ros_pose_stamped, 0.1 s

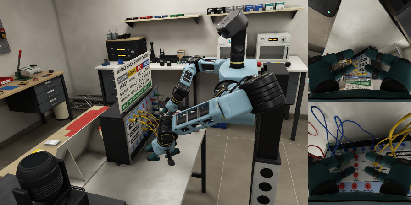R 447 -80 989, 54 -9 -84, 18 98 1, 21, tips 19 -18 109, 19 19 109, -19 18 109, -19 -18 109. L 315 364 1045, 34 -43 -84, 79 61 0, 21, tips 19 18 109, 19 -19 109, -19 -19 109, -19 19 109. Base. Camera 15 1094 1607, 36 -85 -38, -93 -36 -8
right_pose: {position: {x: 0.4467, y: -0.0803, z: 0.9891}, orientation: {x: 0.086, y: 0.954, z: -0.021, w: 0.285}}
right_gripper: {position: 0.0209}
right_thumb: {thumb_x: 0.0186, thumb_y: -0.0185, thumb_z: 0.1091}
right_index: {index_x: 0.0186, index_y: 0.0186, index_z: 0.1092}
right_middle: {middle_x: -0.0186, middle_y: 0.0184, middle_z: 0.1089}
right_ring: {ring_x: -0.0186, ring_y: -0.0183, ring_z: 0.1091}
left_pose: {position: {x: 0.3153, y: 0.3640, z: 1.0448}, orientation: {x: 0.422, y: 0.861, z: -0.123, w: 0.256}}
left_gripper: {position: 0.0208}
left_thumb: {thumb_x: 0.0186, thumb_y: 0.0184, thumb_z: 0.1091}
left_index: {index_x: 0.0186, index_y: -0.0186, index_z: 0.1089}
left_middle: {middle_x: -0.0186, middle_y: -0.0188, middle_z: 0.1089}
left_ring: {ring_x: -0.0186, ring_y: 0.0187, ring_z: 0.1087}
base: {forward: 0.0000, left: 0.0000, turn_left: 0.000}

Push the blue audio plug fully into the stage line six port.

right_pose: {position: {x: 0.4547, y: -0.0881, z: 0.9406}, orientation: {x: 0.093, y: 0.932, z: -0.035, w: 0.349}}
right_gripper: {position: 0.0198}
right_thumb: {thumb_x: 0.0186, thumb_y: -0.0183, thumb_z: 0.1090}
right_index: {index_x: 0.0186, index_y: 0.0181, index_z: 0.1093}
right_middle: {middle_x: -0.0186, middle_y: 0.0188, middle_z: 0.1090}
right_ring: {ring_x: -0.0186, ring_y: -0.0186, ring_z: 0.1094}
left_pose: {position: {x: 0.3154, y: 0.3639, z: 1.0448}, orientation: {x: 0.422, y: 0.861, z: -0.122, w: 0.257}}
left_gripper: {position: 0.0205}
left_thumb: {thumb_x: 0.0186, thumb_y: 0.0182, thumb_z: 0.1090}
left_index: {index_x: 0.0186, index_y: -0.0186, index_z: 0.1088}
left_middle: {middle_x: -0.0186, middle_y: -0.0181, middle_z: 0.1087}
left_ring: {ring_x: -0.0186, ring_y: 0.0187, ring_z: 0.1086}
